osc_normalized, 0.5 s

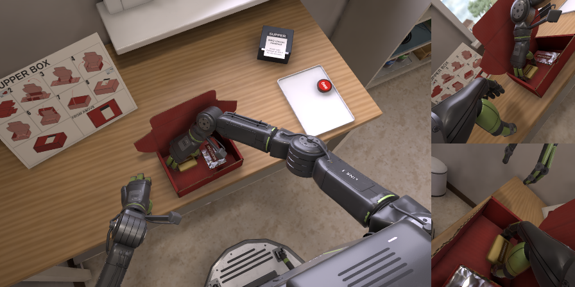R 531 90 801, 0 0 -100, -5 100 0, 61, tips 15 8 125, 24 84 126, 6 83 125, -10 42 56, -22 42 51. L 432 241 917, 6 -1 -100, -95 31 -6, 73, tips 15 -3 124, 21 -90 125, 4 -91 125, -12 -91 122, -27 -91 109. Base. Camera 148 166 1885, 34 -17 -92, -42 -91 1

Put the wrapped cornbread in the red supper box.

[0.000, -0.002, -0.004, 0.000, 0.000, 0.000, -0.48, 0.002, -0.083, 0.001, 0.002, 0.055, 0.000, 0.001, 0.058, 0.004, 0.000, 0.000, 0.000, 0.000, 0.000, 0.000, 0.000, 0.000, 0.000, 0.000, 0.000, 0.000, -0.51, 0.000, 0.000, 0.000, 0.000, 0.000, 0.000, 0.000, 0.000, 0.000, 0.000, 0.000, 0.000, 0.000, 0.000, 0.000, 0.000, 0.000, 0.000]
